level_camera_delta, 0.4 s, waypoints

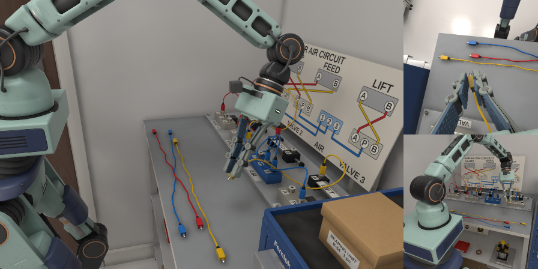R 82 363 601, -36 89 -28, -61 0 79, 12. Base. Camera 504, 1 43 90, 100 -2 0

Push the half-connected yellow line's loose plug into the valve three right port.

R548448488522531462489 B500500500
